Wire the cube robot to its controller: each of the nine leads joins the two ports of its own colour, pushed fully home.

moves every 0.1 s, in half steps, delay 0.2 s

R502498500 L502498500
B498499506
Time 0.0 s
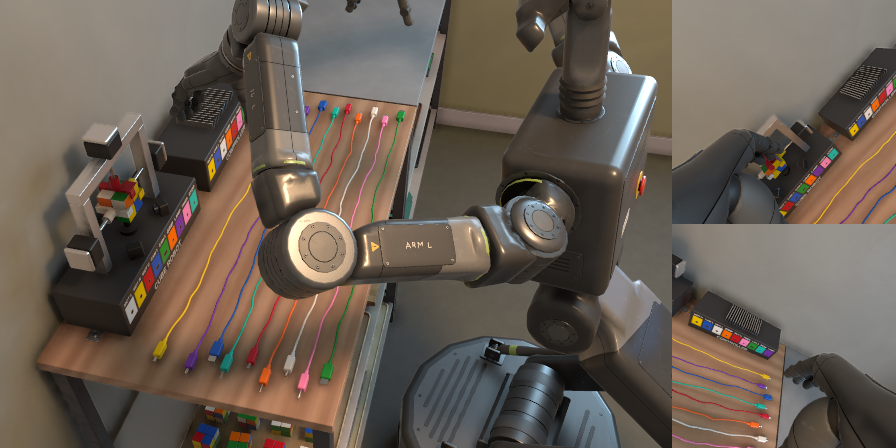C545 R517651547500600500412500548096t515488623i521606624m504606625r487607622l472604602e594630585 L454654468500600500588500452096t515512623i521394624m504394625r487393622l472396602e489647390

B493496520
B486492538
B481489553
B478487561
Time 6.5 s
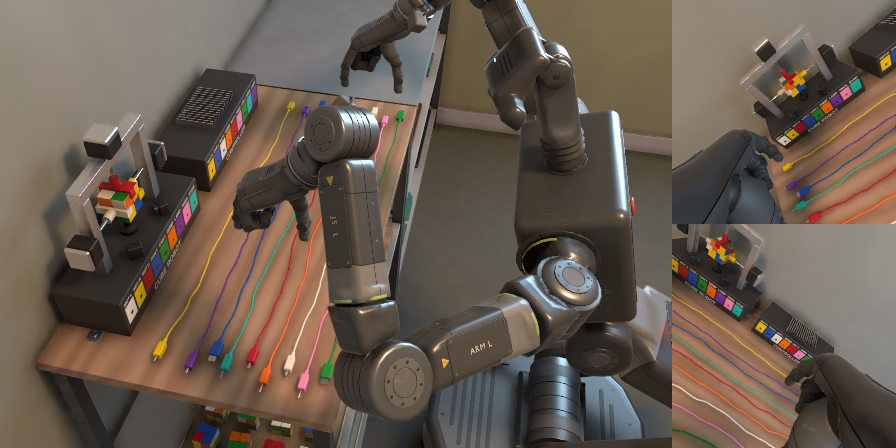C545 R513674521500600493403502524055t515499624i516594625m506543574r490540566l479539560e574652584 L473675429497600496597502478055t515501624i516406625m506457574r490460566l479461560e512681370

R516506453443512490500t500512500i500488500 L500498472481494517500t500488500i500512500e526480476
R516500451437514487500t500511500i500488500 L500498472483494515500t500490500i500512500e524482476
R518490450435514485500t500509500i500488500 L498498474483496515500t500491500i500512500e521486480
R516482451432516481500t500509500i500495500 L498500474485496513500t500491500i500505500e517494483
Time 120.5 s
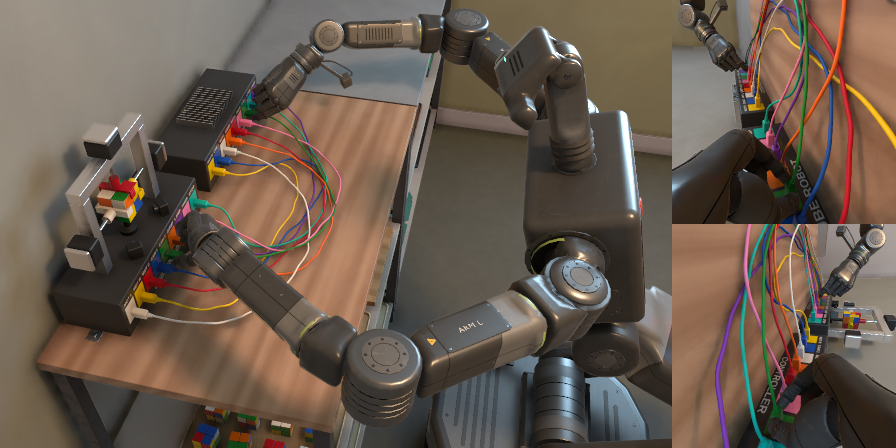C545 R454721567426566514482500402003t516534624i516559625m506545563r490543556l478542551e567690593 L429722460426565519474499404002t516464624i516439626m507455563r490458556l478459551e511687374

R488502507 L484500497490500503500
R489500509494502502500 L484500497502498500500
R489500511480506506500 L482500495518494497500
R489502511488504503500 L481502493512496499500
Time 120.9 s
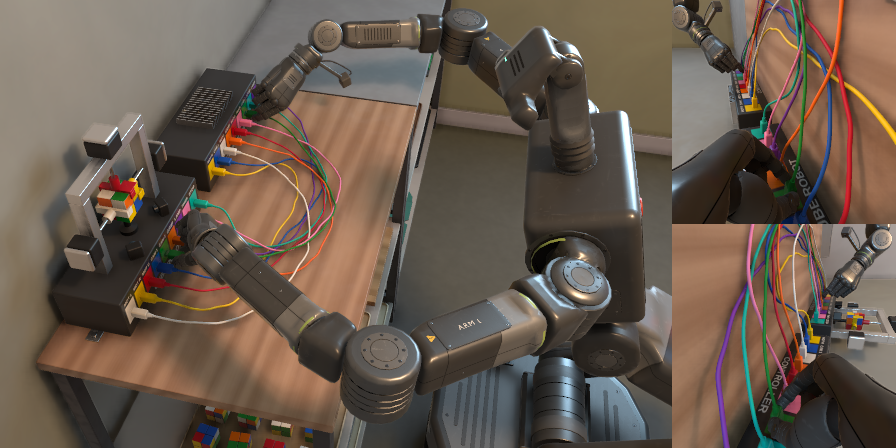C545 R453722567427566515483503402003t516535624i516560625m506545563r490543556l478542551e566690593 L428722460426565518473495404002t516464624i516439626m507455563r490457556l478459551e510687375

R489502509504500500500 L482502495496500504500e497494508
R492498507512500499500 L486498497490500505500
hold
R492502507
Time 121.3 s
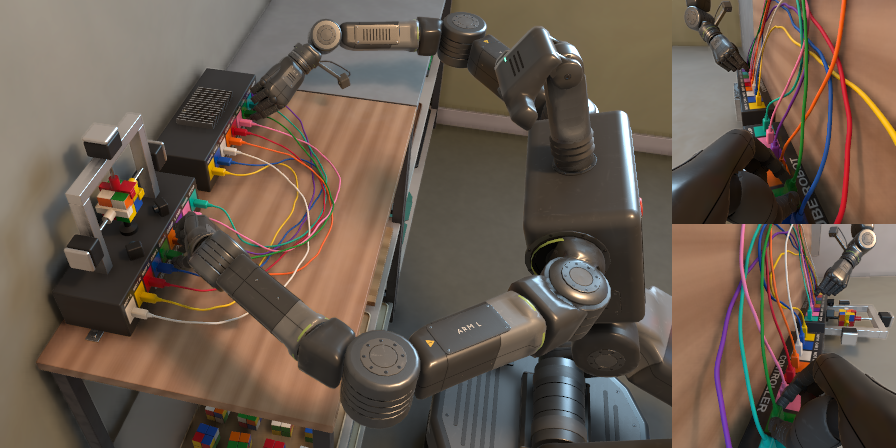C545 R453722567426567512482498402002t516535623i516560625m506545563r490543556l478542551e566692593 L428722460427565520473499404001t517464623i516439626m507455563r489457556l478459551e510689374

hold
hold
R496500504t501527488i505471486 L492500497t500473489i506532485m500500499
R500498500t500519493i504478491m500501499 L500498498t499481493i504524490l500499499
R502496496t499512496i502485495 L500498502502496502500t498487496i503518494
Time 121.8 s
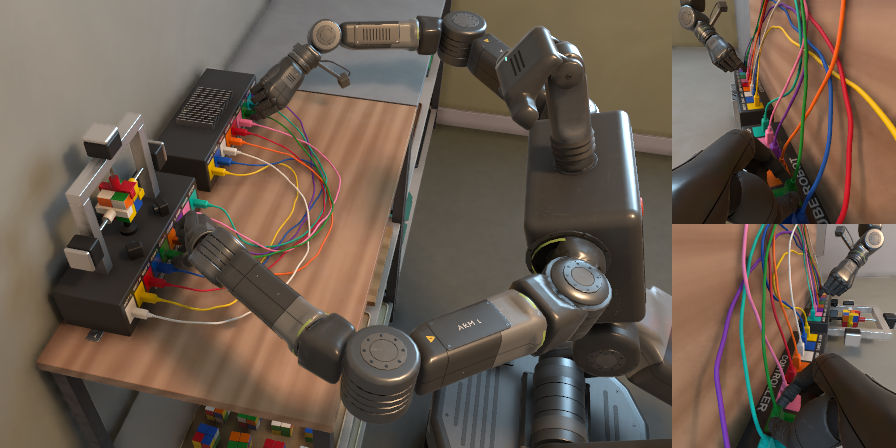C545 R453722567427567513482500402002t516535623i516560625m506545563r490543556l478542551e566691592 L428722460427565519473498404001t517464623i516439626m507455563r489457556l478459551e510687375

R503498492502500502500t498509498i498488496 L500498506t498490497i503514496
Rt498507498i494492497 L500496506502498502500t498492498i502511497
R502498496502496502500t499506499i499494498m500499501 L498498504502502502500t497493498i500508497m500500501l501501501
R500496498502494502500t500505499i500496499m500499502r500499501l500499501 L498498500502508504500t497494498i500506498m500500502r500501502l501501502
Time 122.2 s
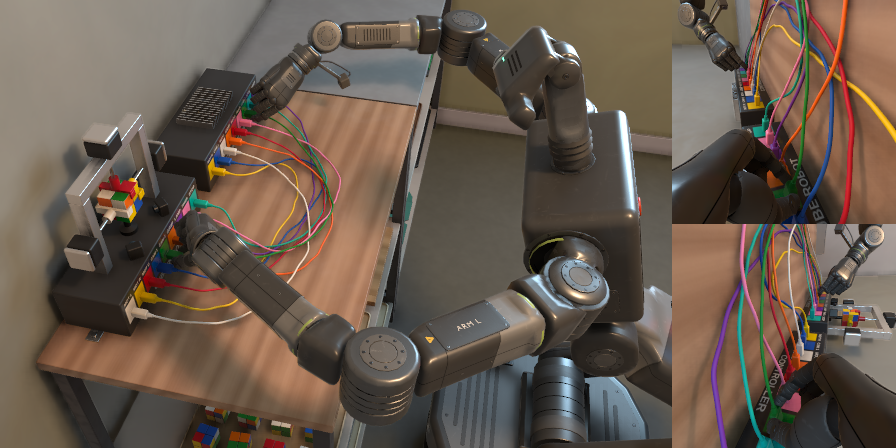C545 R453722567426566514481500402005t516533624i518560625m506546562r490543556l478542551e567691593 L428722460426565519475499403003t516466624i516440626m507455562r489457556l478458550e511687374

R502496498500490502500t500504499i500497499m500499504r500499503l501499502 L500498498502514504500t498495499i500504499m500501504r500501503l501501503
R502498500500486504500t500503499m500499504r500498504l501499503 L500498496500520506500m499501504r500501503l501501503
R502498500500482506500i500498499m500499504l501499503 L500500496502522506500t499496499i501504499m499501504r500501503l501501503
R504498500500482506500t499503499m500500504r500499503l500499503 L502500494503524508500m500500504r500501503
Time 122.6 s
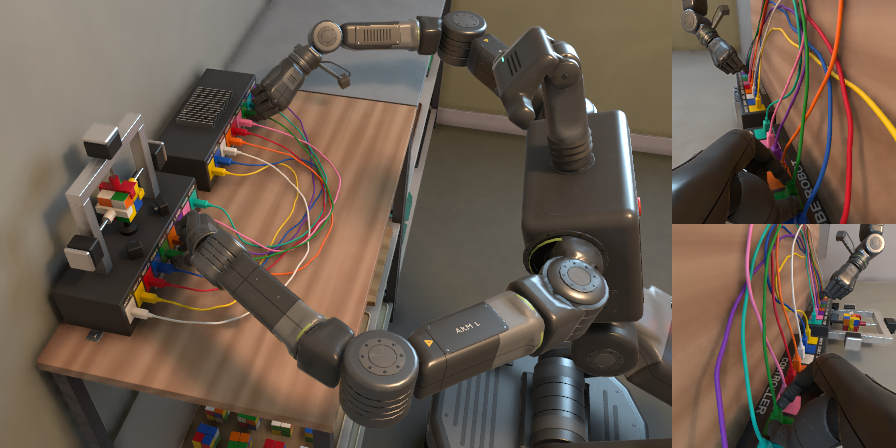C545 R453722566425565512485501401006t515532625i516560625m506544564r490543557l478541552e567691593 L428722461426563523470500405005t515467625i516440626m507455564r490458557l478459552e511689374

R504498500500480506500 L502500494502526506500i500504499m500500503r500501503l500501502
R504498500500480504500t499503500i500498500m500500503r500500502l500499502 L504500494502526506500t499497499i500504499m500500503l500501502
R504498500500480504500r500500502 L504500494504526506500r500501502
R504498500500482504500m500500502l500500502 L504500496504526506500
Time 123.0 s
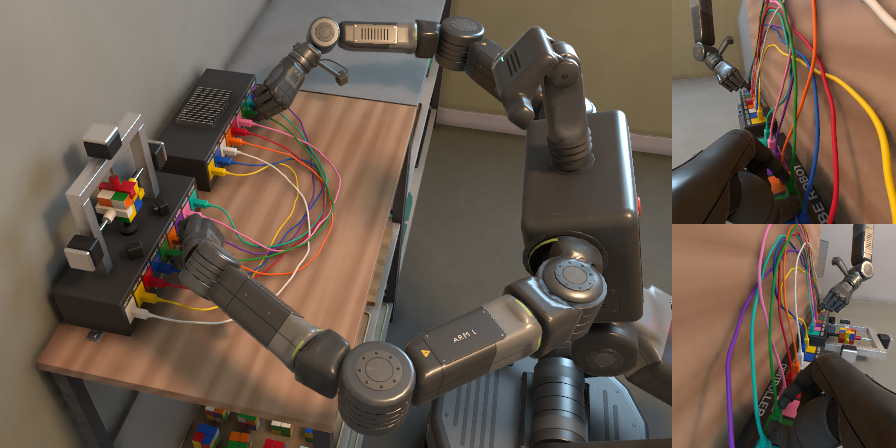C545 R453722566422562503497501400006t516531624i515561625m506544569r490541561l479540555e566694593 L428722460428560535456499410004t515467625i516438626m507456569r490459561l479460555e510694374

R504500500500482506500e483504491 L502500496502526504500m500500501l501500501
R502500502500482506500t499503499r500499501 L502500494500526502500r500500501
R502500502500480506500m500500501 L502500494500526500500m500500501e484502533
R502500502500480504500t499502499 L502500494502526500500l500500501
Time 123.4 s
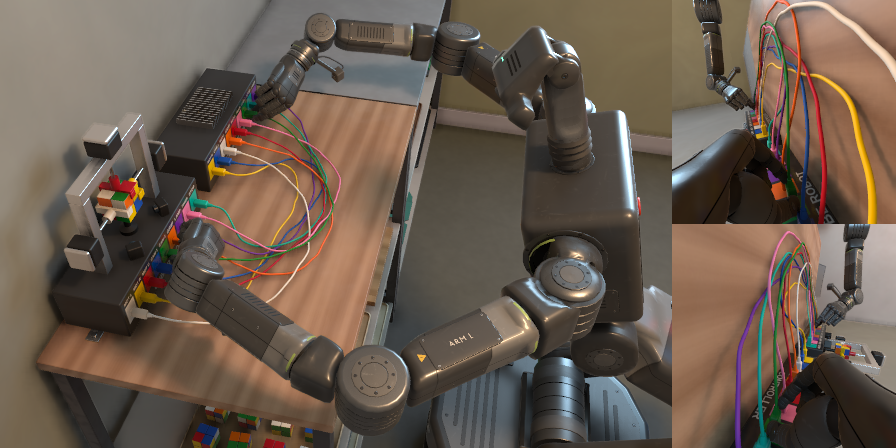C545 R454721566420560493509501400006t516531625i515561626m506544571r490541563l478540557e564696591 L429722460433557548441499419005t515467625i515437626m506457571r490460563l478461557e509698377

R502500500500482502500 L500500496500524500500
L502500498500516500500t501498500i501504499
R502498498i500499500
hold
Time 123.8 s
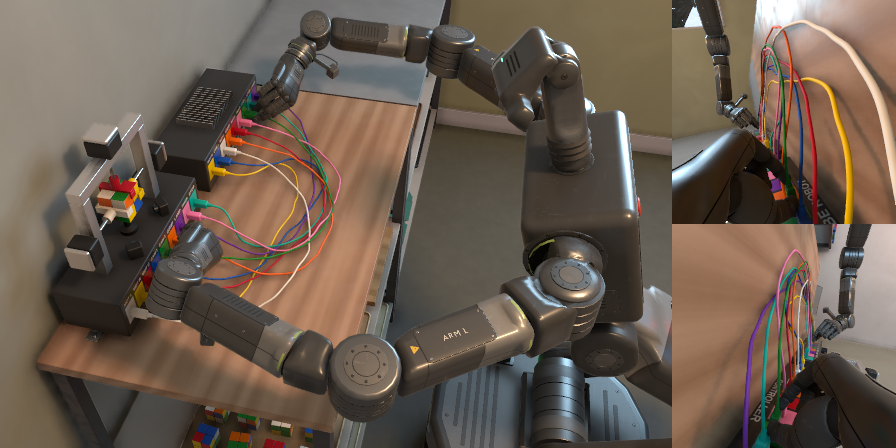C545 R454722567420557483522501402005t515531625i516560625m506544572r490540564l478540558e561697589 L429722460442556559428499430004t514467624i515438626m506457571r490459564l478461558e506699382

hold
R502498502t500504499i500498499 L500498496t501495499i500506499m500500501
R502498506t500509498i501494498m500500498r500501499l501500499 L499500492t502489497i502511497m500500499l501500499
R503498508t500509498i501493498m500500497r500500497l501501498 L497500490500498500500t503484495i503518494m500500497r500500497l501499498
R503498508500506500500t500508498i501492498m500500497e498512500 L497500490500494500500t502483494i503519493
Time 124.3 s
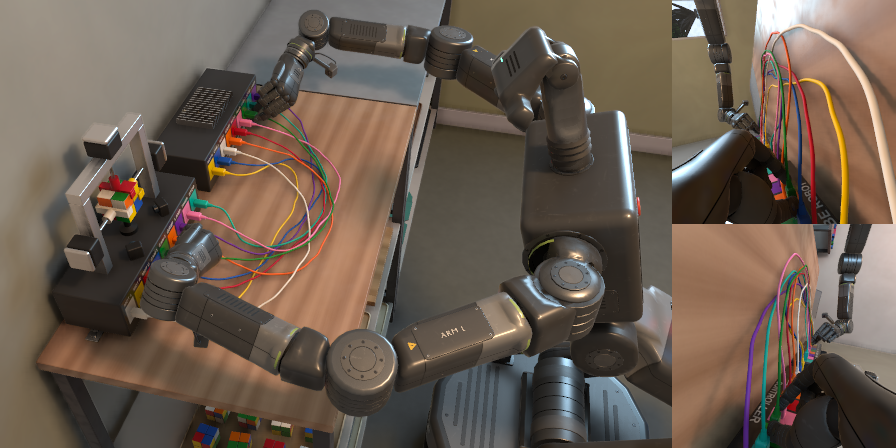C545 R454722567420558481524501403005t515531625i516559625m506544572r490540564l478540558e560697589 L429722459444556561426499433005t514467625i516438626m506457572r490459564l478461558e506699383

R500498504500518496500t501508498i502490497m500500497r499500497l500500498 L498500494500480500500t503483494i503520493m500500497l500500498
R498498502500532494500t501510497i502488496m500500497r499500497l500500498 L498500496500466500500t503483494i503521492m500500497r500500497l500500498
R496498502500534494500t502512496i502486495m500500497l500500498 L496498496498458498500t504482494i504522492m500500497l500500498e517488459
R492500505500530494500t502513495i502484494m500500497r500501497l500501498 L490498499498458496500
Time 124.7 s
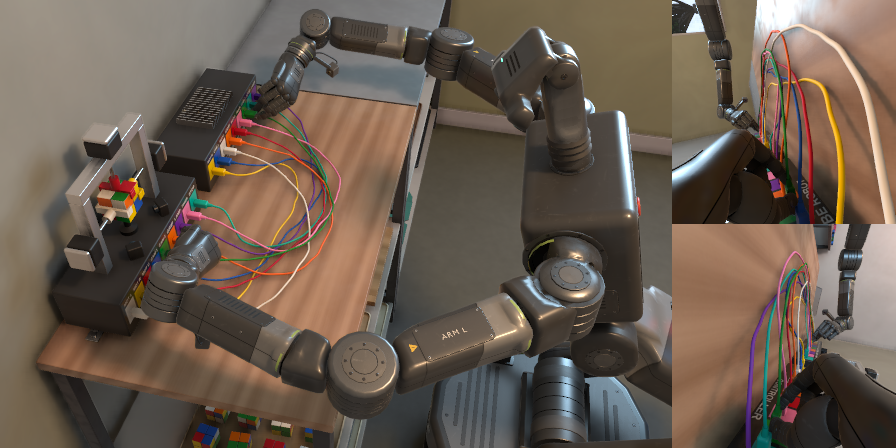C545 R454722568420558484520501402002t514535624i516560626m506544569r490540561l479541555e561698590 L429722459442557558429499429001t513464624i516439626m506456569r490459561l479460556e507699381

R485502511500518496500t502514495i503483494m500500497l500501498 L482496499498462496500m500500497r500499497l500499498
R479502518t502515495i503481493l500501498 L474498498498468496500
R479502518m500501498r500501499 L474498496498478498500
R479504518502506502500r500501499l500500499 L474498496i499523491m500499498r500499499l500499498
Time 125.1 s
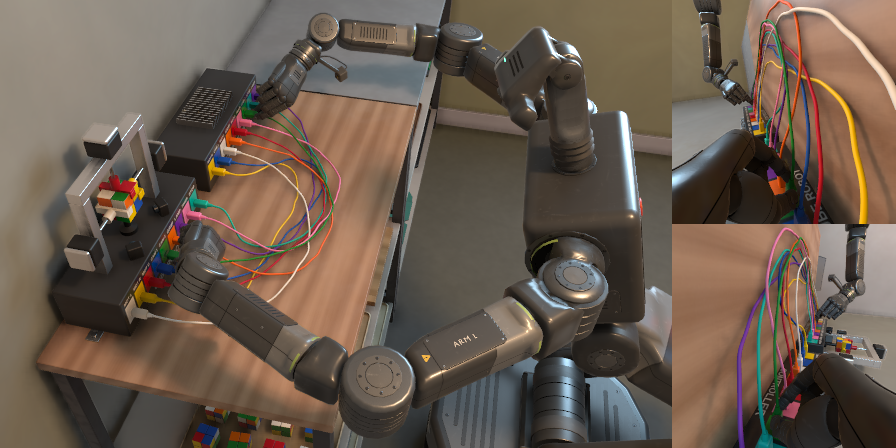C545 R454721568422562498503500400000t515537623i516560625m507544565r490541558l478541553e565697592 L429722458431559541449500414000t516461624i520438627m506456566r490459559l478460553e510697374

Rt502514495
hold
Lr500499499
hold
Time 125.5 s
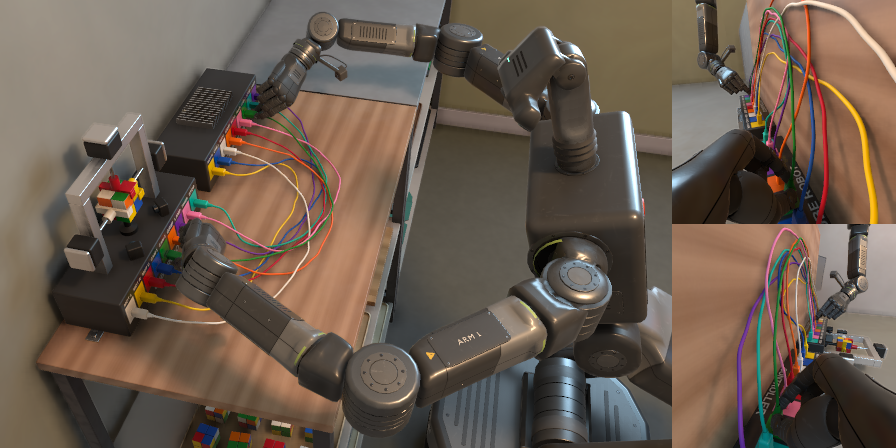C545 R455721568422562498503500400000t515539623i515560626m507545563r490542556l478542551e564697591 L429722458430562535455500411000t514460623i517438626m507456563r490458557l478458551e510695374

hold
hold
L469498494
R475504516 L465496493
hold
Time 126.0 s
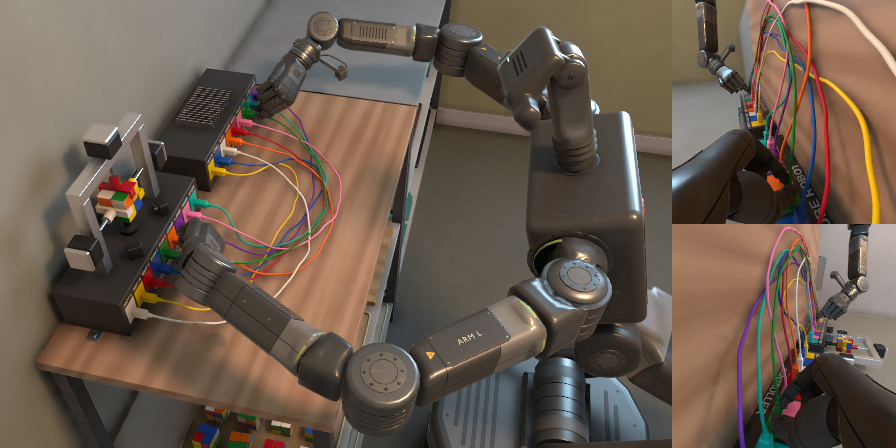C545 R454721568422563498503500400000t515539623i515561626m507545563r490542556l478542551e563697591 L429722458429561535455499411000t518455622i515439626m507455562r490457556l478458551e510695374

hold
hold
R490500505t502510496i503484495r500501500 L486498499t499492496
R504498494t501504499i501494499 L504500504t498497498i503517494m500500502r500501502l500501501e511486481
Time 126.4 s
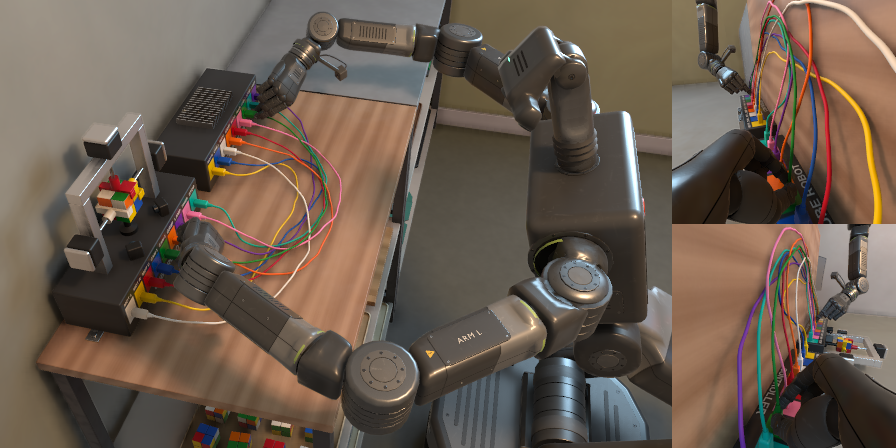C545 R454721568422563498503500400000t515539623i515561626m507545563r490542556l478542551e563697591 L429722458430562536454499411000t518455622i515438626m507455562r490457556l478458551e510695375

R505496490500512500500t500499500i500501500r500499500 L509500509500488502500t497508501i501506498m500501504r500502507l501502505e511480483
R503496486500516496500i499502500r500499500 L507496510500484498500t497514502i499496499m500501509r500502506l500501506
R503494486500522494500t500500499i499504500 L505494510500478496500t497514502i499494500m500501506l501502507
R503490488500524494500t500503499i499502500 L502490506500474494500t497512503i499494501r500500502
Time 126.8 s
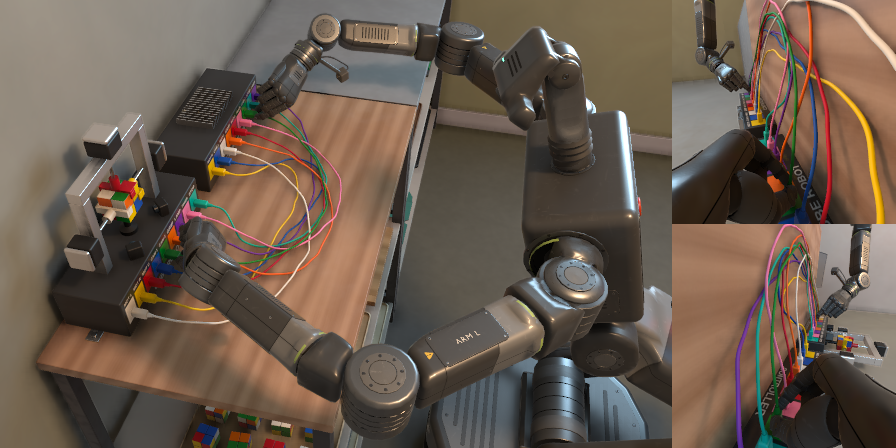C545 R455721568422562500500500400001t515536624i516560626m507545563r490542556l478542551e566697593 L429722459428561533458499409000t518458622i516441625m507456564r490459558l478459552e511693372

R505484492500518496500t501501499i499505500 L506484504500480496500t497509502m500500502r500500502
R510476495t501496500i500505500m500500502r500499502l500499501 L508476497t499504501m500500502r500500502l500500501
R520464496t501494500i500504500m500499507r500499506l500500503e512480505 L507468491500496500500i500501500r500500502
R530452500t500494501i500501500m500499505l500499503e521474508 L505462488t500499500m500500502r500500502
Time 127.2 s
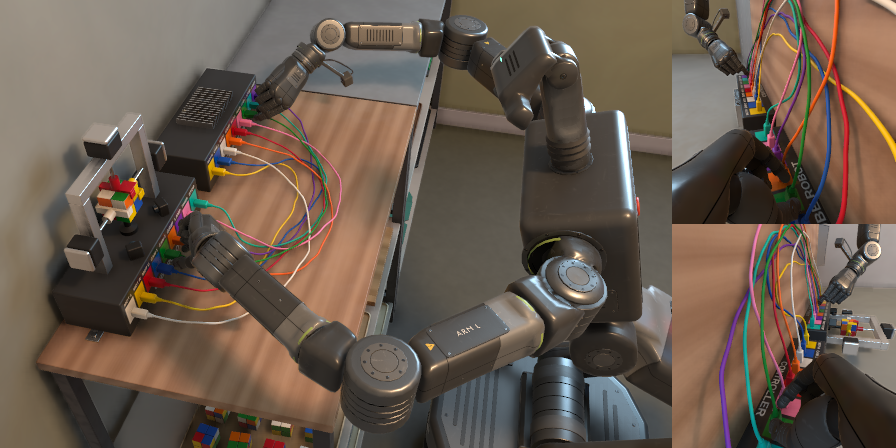C545 R455721566425565511486500401004t515534624i515563625m507545563r490542556l478542551e569694594 L429721460426564522471499404010t515471625i515435626m507457570r490459563l479461559e512687372

R548432504m500497505l501497504 L502460480500496500500t500498500m499500502
R565422511m500498504r500500502l501498505 L500464470t501497500
R571424511t500499500r500500502 L498478468500496500500
R571438509r500500502 L498492472e505498492
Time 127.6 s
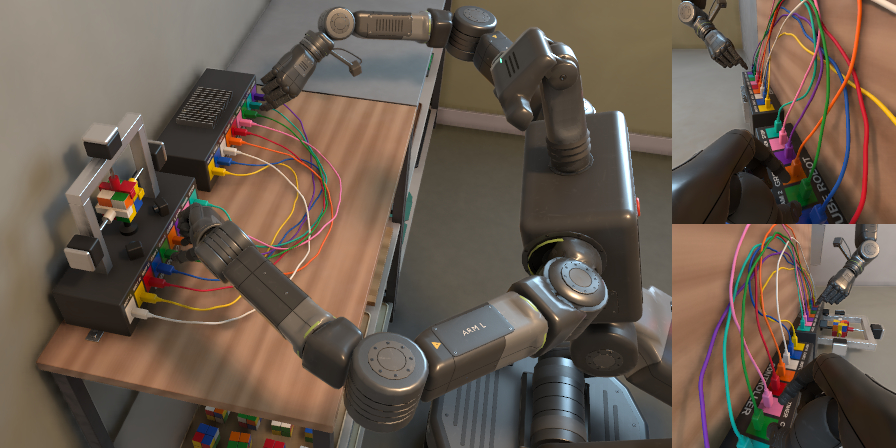C545 R461712567425565512485501401011t515529624i515566625m507543569r490541562l478540555e574689596 L430715457426564520474499404011t514472625i515436626m507457573r490460565l478461559e513685371

R558456504m500501502r500500502l500500502 L496504478e502502496
R544470501r500500502 L497506486500498500500e502500498
R530482498 L500506494
R520490496m499501501 L502504498500498500500
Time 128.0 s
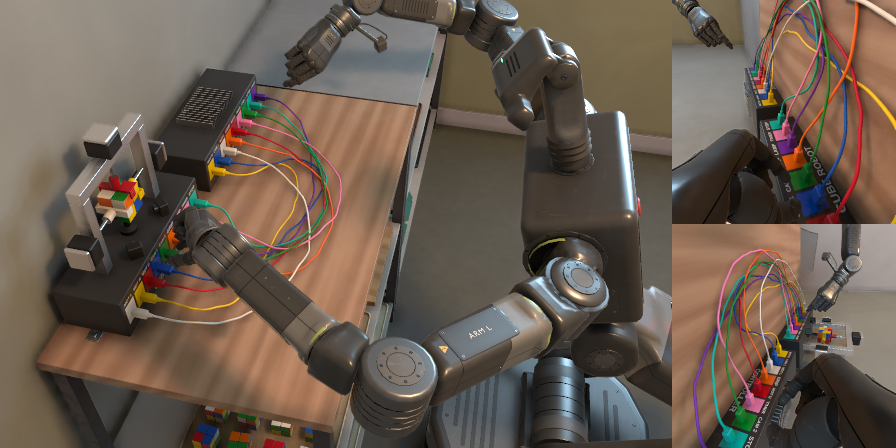C545 R474699569425565512485500401011t515528624i515566625m507542572r490541564l478539559e584686600 L430712452425564519475499403008t515470625i515436626m506457574r490460566l478461559e515684368

R510496497
Rm500501501
hold
hold
